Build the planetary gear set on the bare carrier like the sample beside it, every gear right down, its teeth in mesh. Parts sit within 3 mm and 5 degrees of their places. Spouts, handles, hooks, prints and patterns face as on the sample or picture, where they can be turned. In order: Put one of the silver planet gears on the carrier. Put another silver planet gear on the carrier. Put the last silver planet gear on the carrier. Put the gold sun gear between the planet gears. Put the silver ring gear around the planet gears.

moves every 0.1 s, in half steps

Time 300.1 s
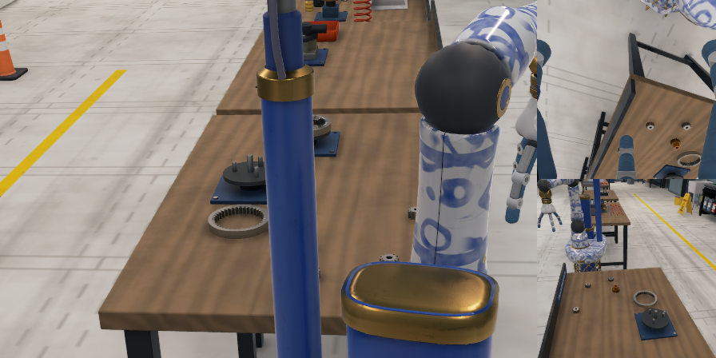C523 R592637539500600500405500531142t500418647i571541647m429541647e547575471

hold
B503502502
B510507506
B519513511
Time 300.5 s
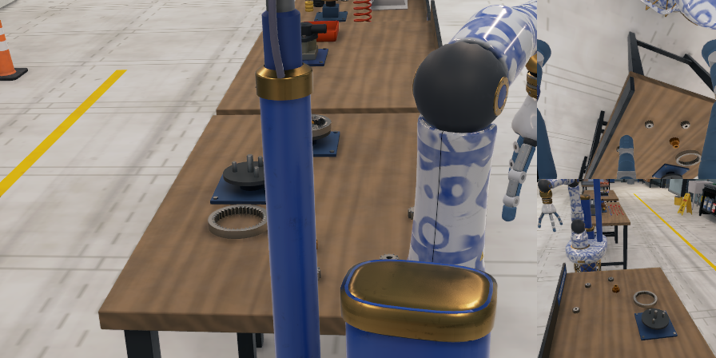C523 R590636542500600501404500530142t500418647i571541647m429541647e546575473

B528520516
B536525521
B541530524
B545532527
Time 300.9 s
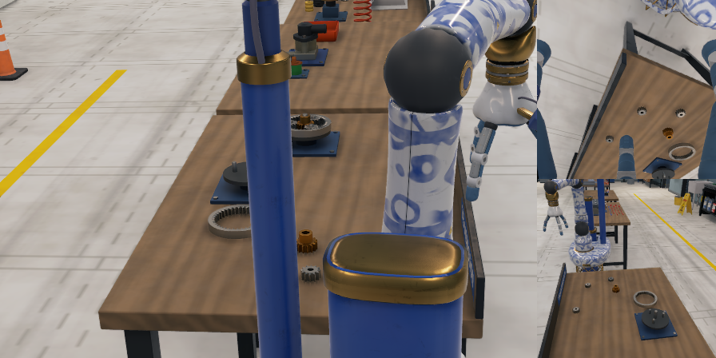C523 R582637559500600501403500525142t500418647i571541647m429541647e541575489

B546533527
B545532527
B542530525
B537526522
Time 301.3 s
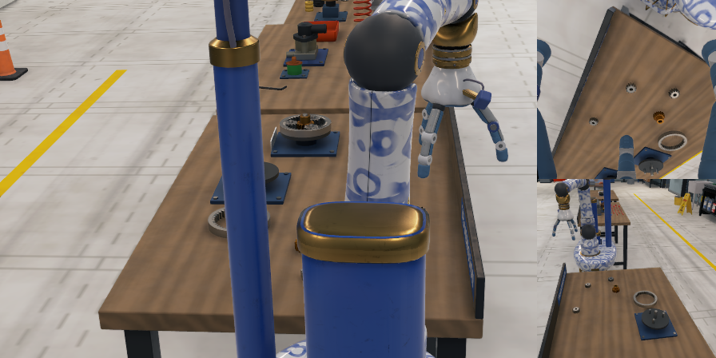C523 R565637587500600500401500516142t500418647i571541647m429541647e532575510

B529521517
B521515512
B511507506
hold
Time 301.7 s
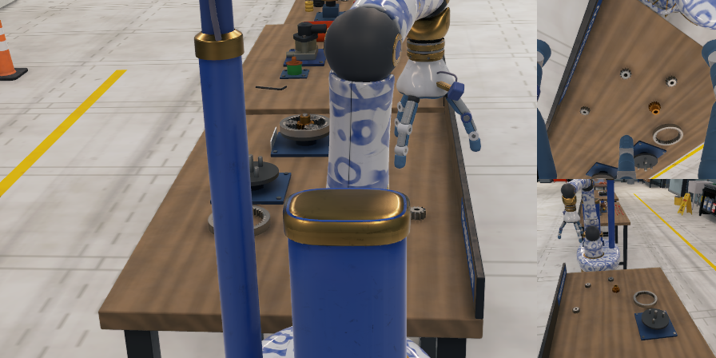C523 R558637596500600500401500513142t500418647i571541647m429541647e526575521

hold
hold
hold
hold
hold
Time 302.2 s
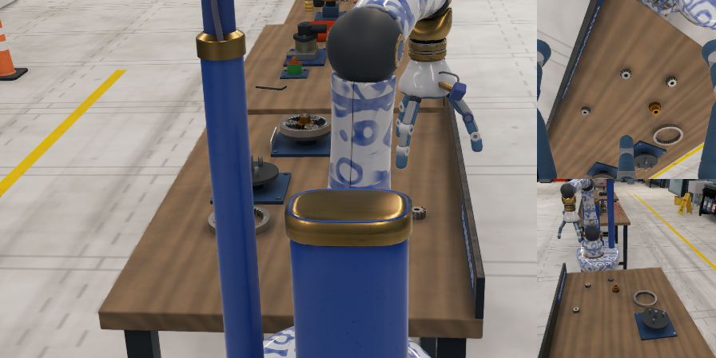C523 R559637595500600500401500513142t500418647i571541647m429541647e527575521

R500502502
R501510514t500506500i495497500m505497500
R504520532t500512500i490494500m510494500
R506536557500498500500t500511500i490494500m510494500
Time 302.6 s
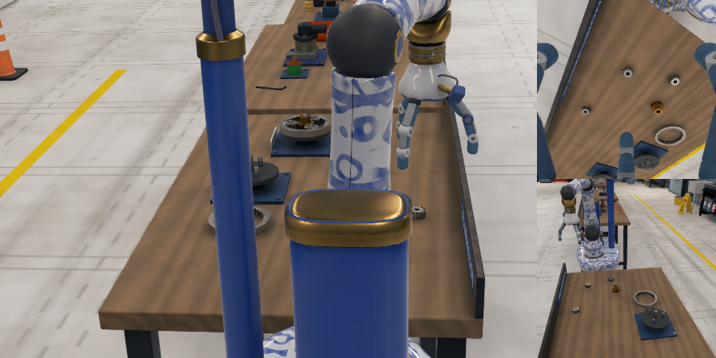C523 R559639600500600500401500513130t500427647i563537647m437537647e527574524

R507548575t500509499i491495499m509495499
R508556585500498500500t500506500i491495500m509495500
R510560591502498500500t500505500i490495500m510495500
R509562593502498500500t500506500i490494500m510494500
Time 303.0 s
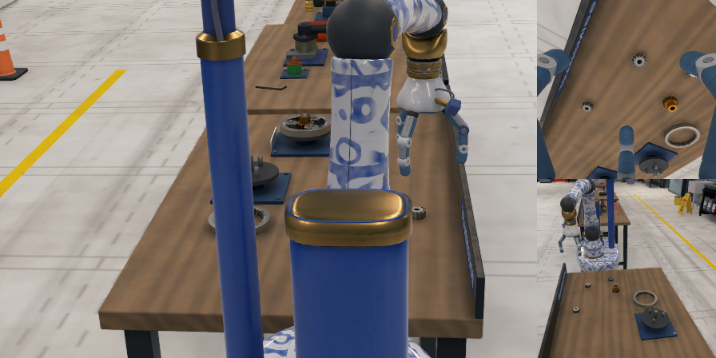C523 R561651618500600500401500512108t500435647i552530647m448530647e528575542

R510560591502498500500t500507500i490494500m510494500
R510560591502496500500t500508500i490494500m510494500
R510560591t500508500i490494500m510494500
R509562593502498498500t500508500i490494500m510494500
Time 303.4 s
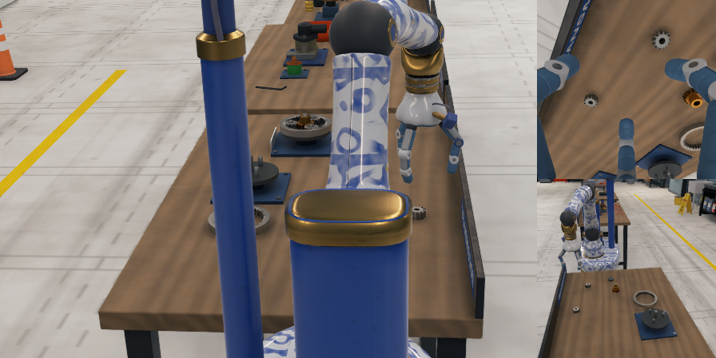C523 R563664637499600499400500509084t500445647i541524647m459524647e530581563

R510560591502498498500t500508500i496498500m504498500
R509560593t500509500i496498500m504498500
R509560593502498500500t500510500
R509562593502498500500t500502500i494497499m506497499
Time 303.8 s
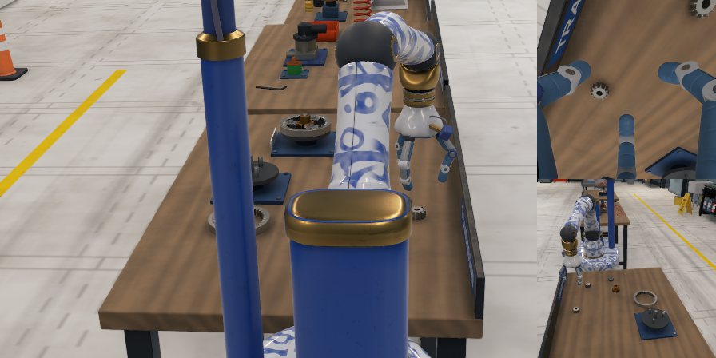C523 R565675653500600499400500508071t500454647i536521647m464521647e533593582

R510560591502498500500t500510498i484491496m516491496
R508558589504496500500t500503500i501500500m499500500
R508554583i504502501m496502501
R507542567
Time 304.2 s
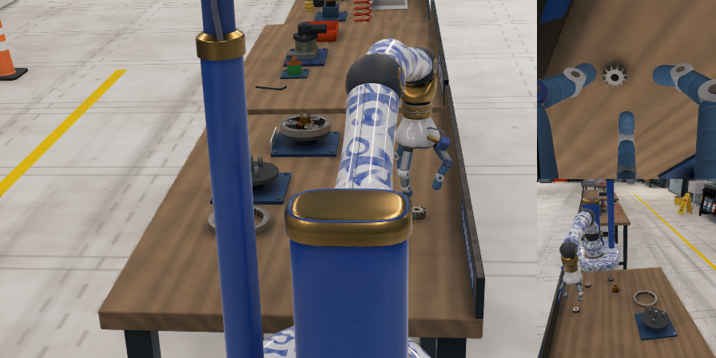C523 R567687672500600499400500506060t500459646i532518646m468518646e538610598

R505530546
R502514522
hold
hold
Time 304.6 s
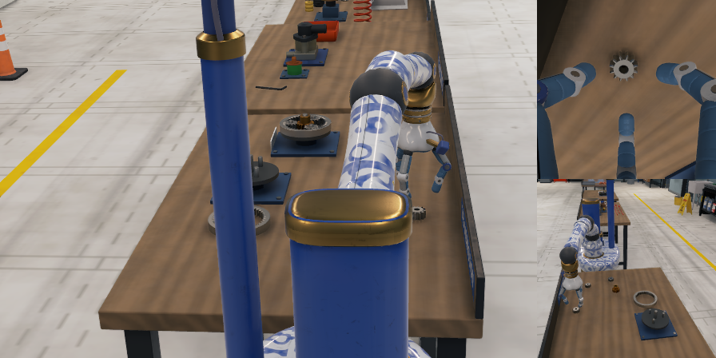C523 R567691678500600500400500506065t500459647i535520647m465520647e539617602

hold
hold
R500504500500514500500
R502510500498528500500
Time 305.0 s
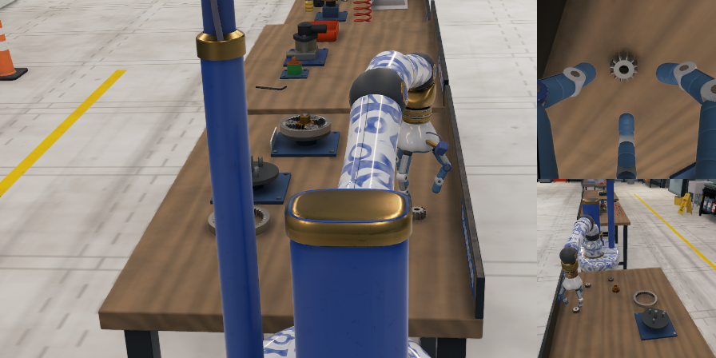C523 R567691678500600500401500513065t500459647i535520647m465520647e539617602

R502512502498536500500
R502512502500536500500
R502512500500536500500
R502512500500536500500
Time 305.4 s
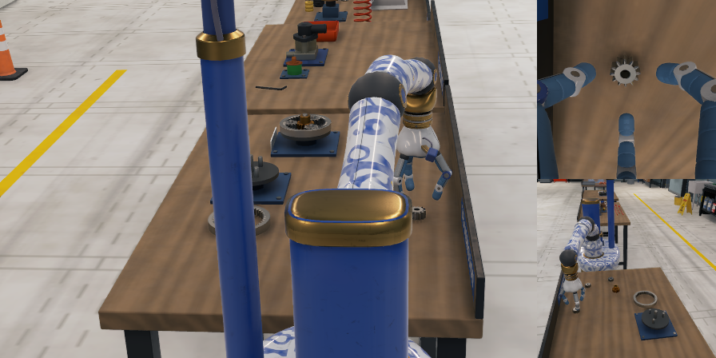C523 R568694678500600500407500538065t500459647i535520647m465520647e539619603

R502512500500534500500e488506505
R500514500500532498500e488506505
R500524500500520498500e494508506
R502534500500508500500
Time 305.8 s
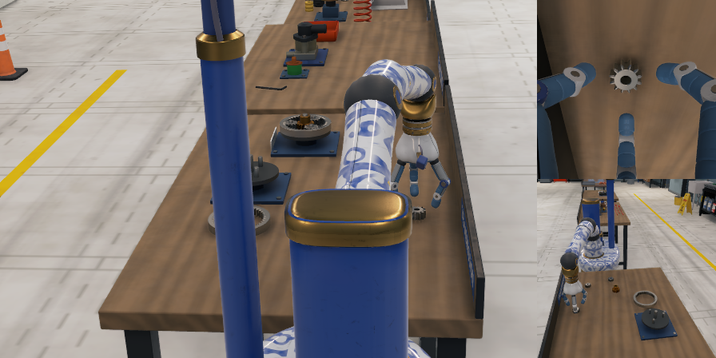C523 R568698678500600500416500554065t500459647i535520647m465520647e537621604

R502538500
R500534500
R500522500
hold
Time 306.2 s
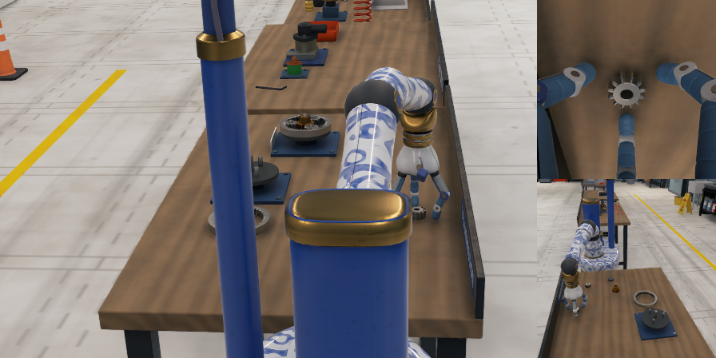C523 R568704678500600500416500554065t500459647i535520647m465520647e537623605

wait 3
Rt500503500i497498500m503498500
Rt500505500i495497500m505497500
R500500498t500505500
Rt500505500i495497500m505497500
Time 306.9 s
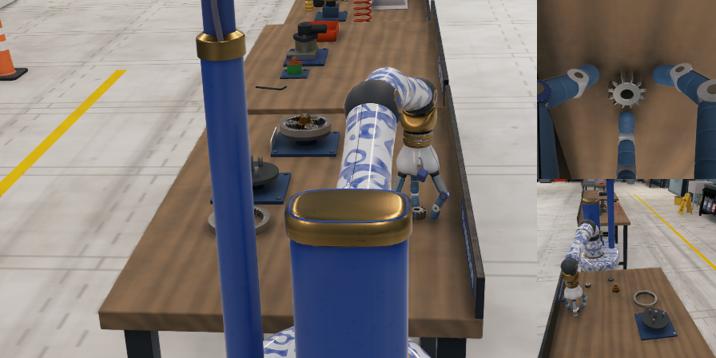C523 R568704678500600500416500554057t500463647i531518647m469518647e537623605

Rt500505500i495497500m505497500
Rt500505500i495497500m505497500
Rt500505500i495497500m505497500
Rt500505500i495497500m505497500
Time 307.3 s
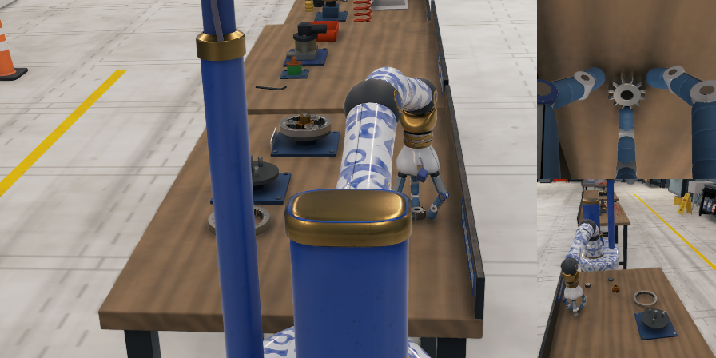C523 R568704678500600500416500554044t500469647i526515647m474515647e537623605

Rt500505500i495497500m505497500
Rt500505500i495497500m505497500
Rt500505500i495497500m505497500
Rt500505500i495497500m505497500
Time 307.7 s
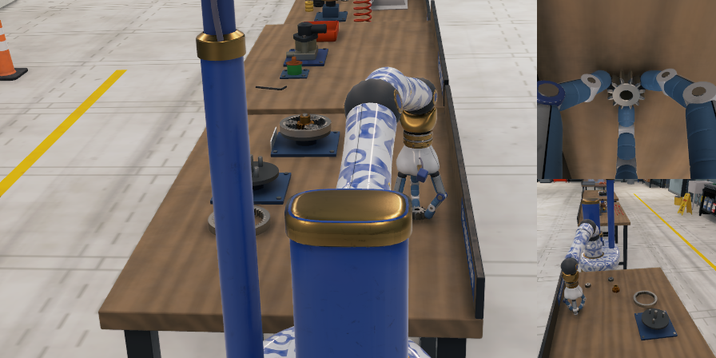C523 R568704678500600500416500554034t500474647i521512647m479512647e537623605

Rt500501499i498499499m502499499
Rt500508497i489494495m510494495
Rt500515493i481489489m519489489
Rt500520491i475486485m525486485
hold
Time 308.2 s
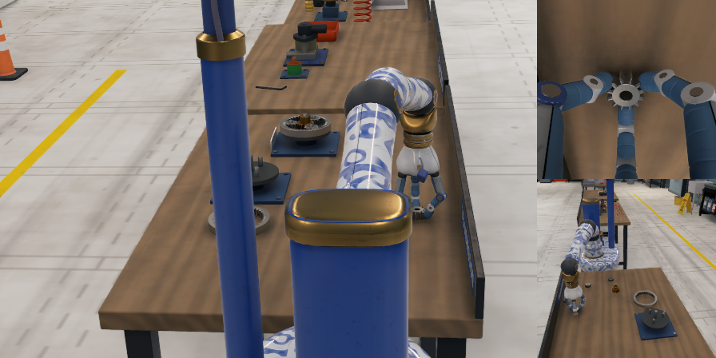C523 R568704678500600500416500554028t500477646i519510646m481510646e537623605

R500496500
R500482500
R500464500
R500454500
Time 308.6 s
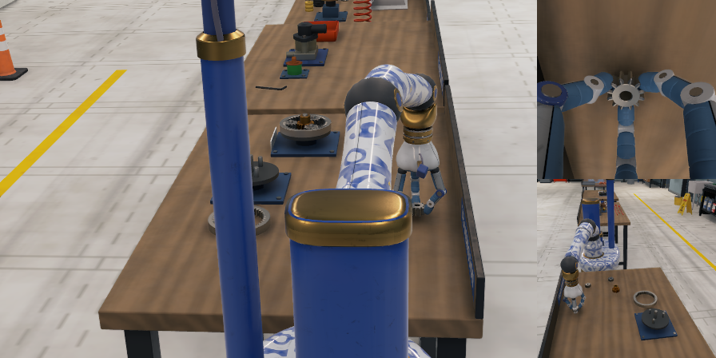C523 R568701678500600500416500554028t500477646i519510646m481510646e537621605

R500452500
R500468500
hold
hold
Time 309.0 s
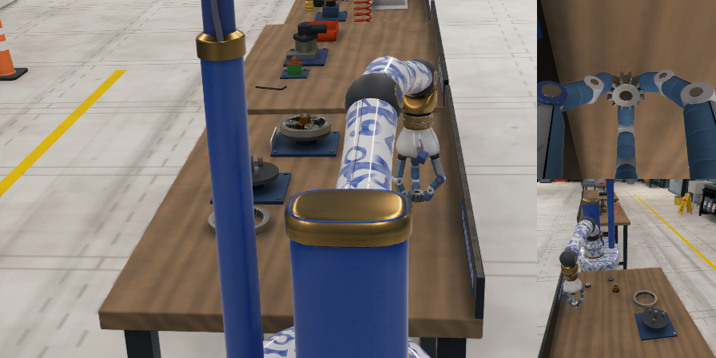C523 R568695678500600500416500554028t500477646i519510646m481510646e537620604

R500498498
R500490498e498490500
R500476500e498478502
R500462500e498464502
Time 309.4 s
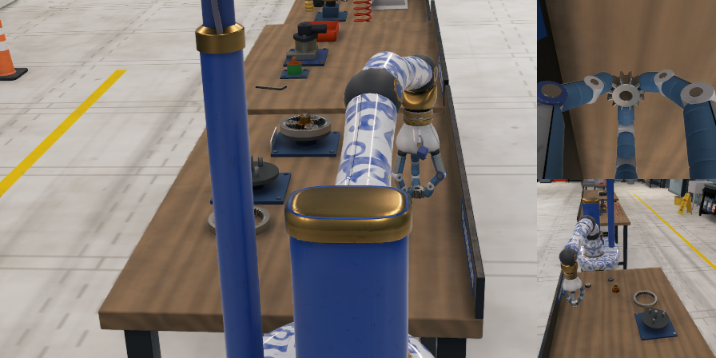C523 R568691678500600500416500554028t500477646i519510646m481510646e537618604

R500448500e500454500
R500442500e500450498
R500446500e500452498
R500452500e500454500
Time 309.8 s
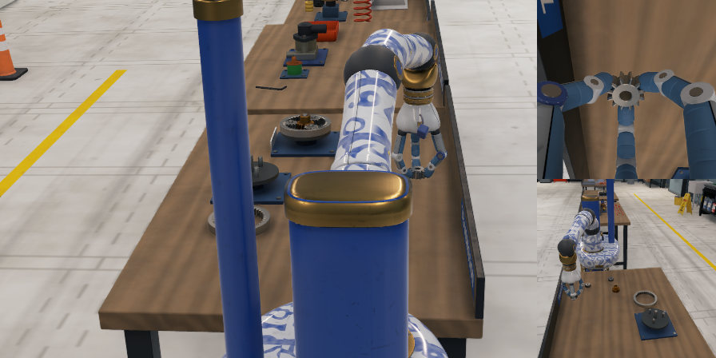C523 R568680678500600500416500554028t500477646i519510646m481510646e537608604

R500456500e500456500
R500456500e500456500
R500458500e500456500
R500464500e500458500
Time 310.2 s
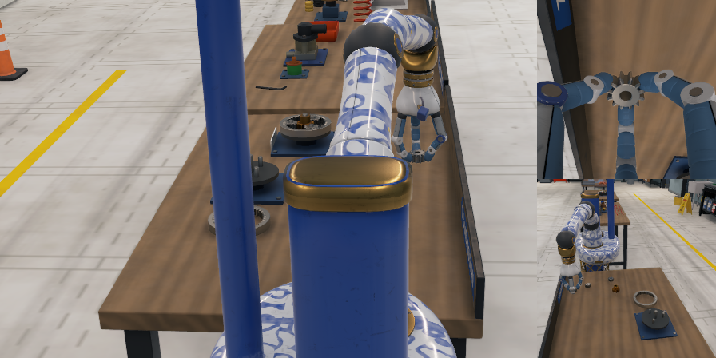C523 R568671678500600500416500554028t500477646i519510646m481510646e537599604

R500478500e500468502
Re500486500
Ri476488486m524488486
hold
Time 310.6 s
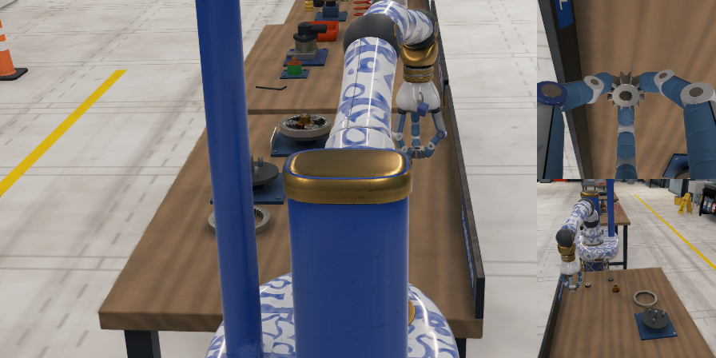C523 R568670678500600500416500554028t500478646i519511646m481510646e537595604

hold
hold
B500501500
B499503499
B498507497
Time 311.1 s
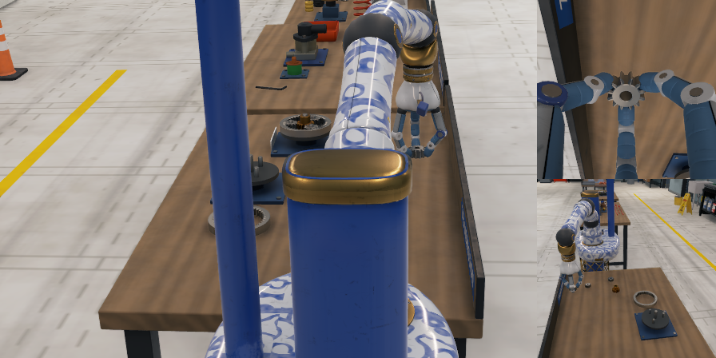C523 R568670678500600500416500554028t500478646i519511646m481511646e537595604

B497511495
B497515493
B496519492
B495523491
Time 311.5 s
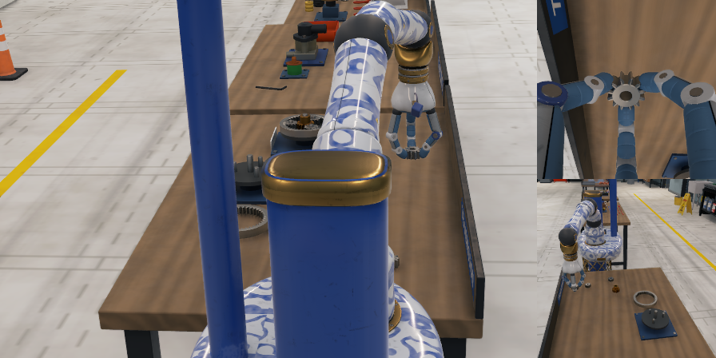C523 R565670677500600500417500556028t500478646i519511646m481511646e533595603

B494526489
B493529488
B493532486
B492535485
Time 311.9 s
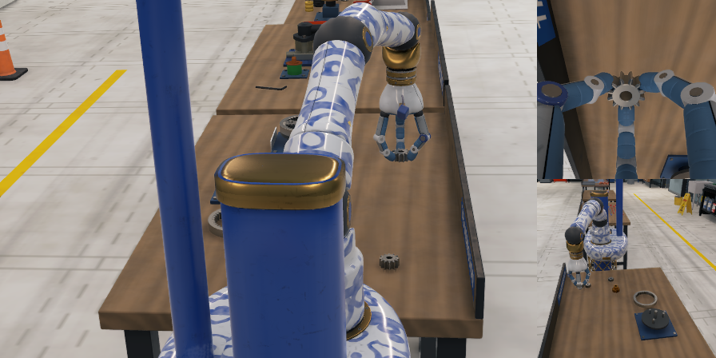C523 R558670674500600500419500559028t500478646i519511646m481511646e524595601

B491539484
B491541483
B491544482
B490546480
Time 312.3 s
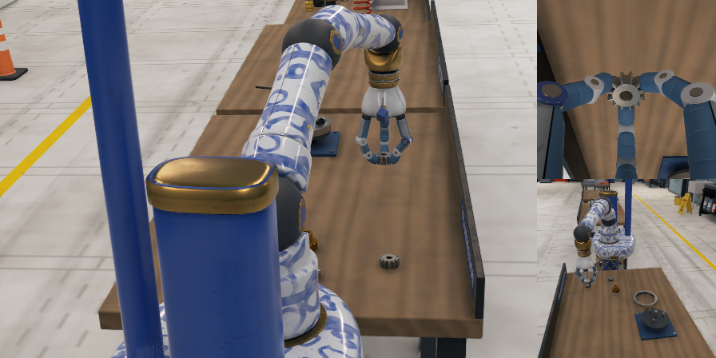C523 R549670670500600500422500563027t500478646i519511646m481511646e511595600

B489548480
B489550479
B489552478
R498498500 B489553478
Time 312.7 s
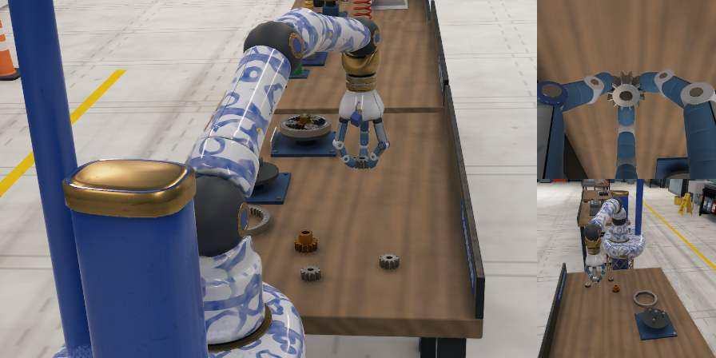C523 R537670667500600500426500567027t500478646i519511646m481511646e495595599

B488554477
B488555477
B488555477
B488557476
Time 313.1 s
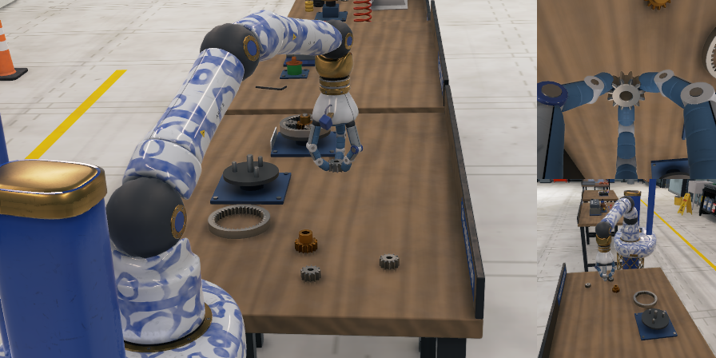C523 R524670664500600500431500572027t500478646i519511646m481511646e477595599

B488556477
B488556477
B488555477
B488555477
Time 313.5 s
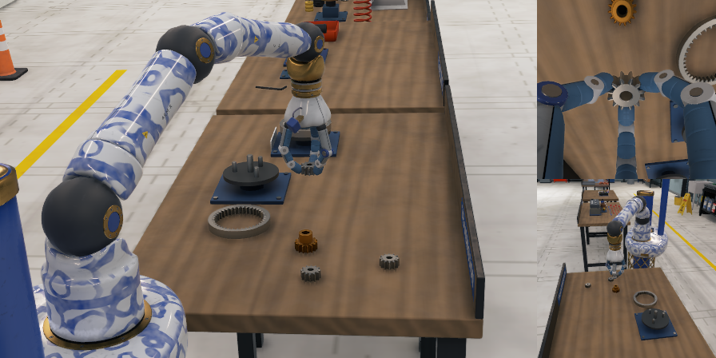C523 R510669662500600500436500577027t500478646i519511646m481511646e459595600

B488554477
B489552478
B490549479
B490548480
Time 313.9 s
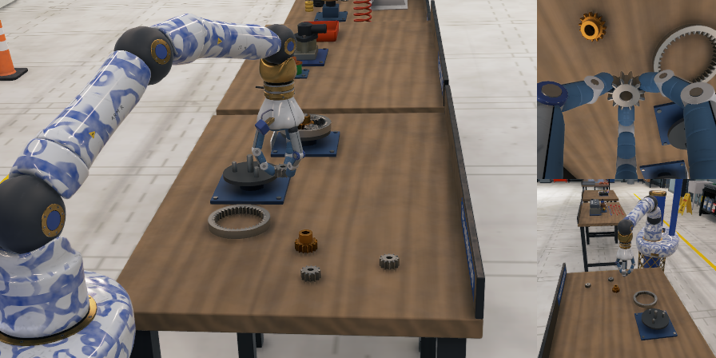C523 R497669660500600500441500580027t500478646i519511646m481511646e442595602

Rt500518491m524489486 B489547480
B490544482
B491542482
B492539483
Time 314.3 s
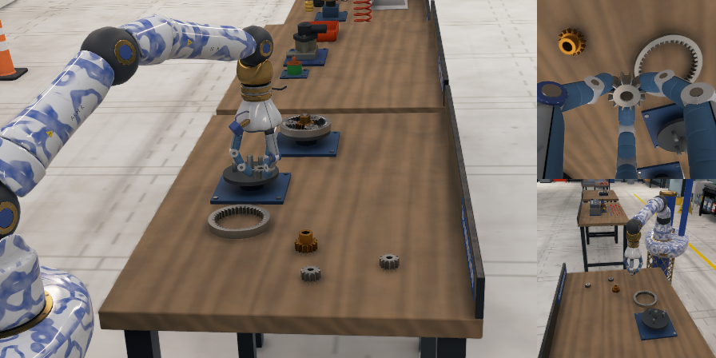C523 R486669660500600500445500584027t500478646i519511646m481511646e428595605

B492536485
B492533487
B493530488
B494526489
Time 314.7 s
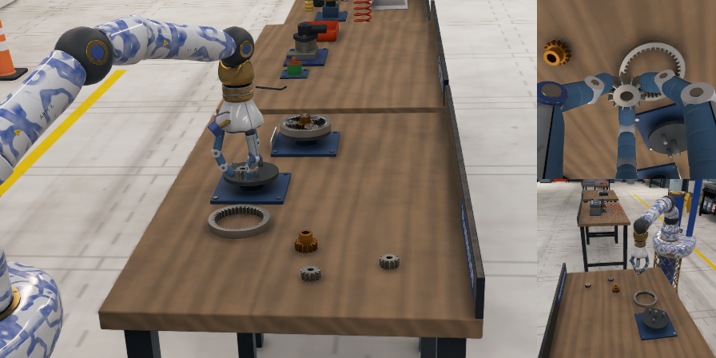C523 R478669660500600500449500586027t500478646i519511646m481511646e418595607

B495523490
B496518492
B497515494
B497511495
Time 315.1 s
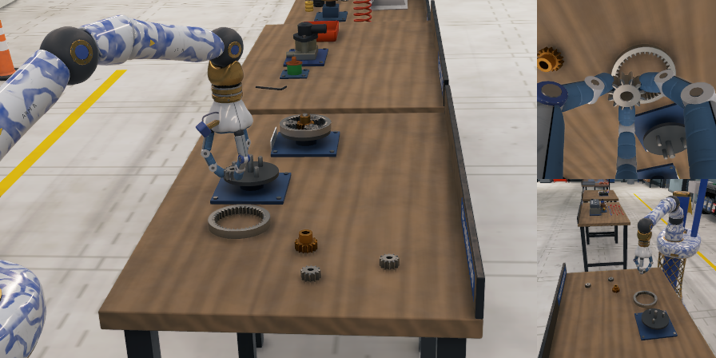C523 R473669660500600500451500587027t500478646i519511646m481511646e412595609

B498508497
hold
B501504498
B505509493
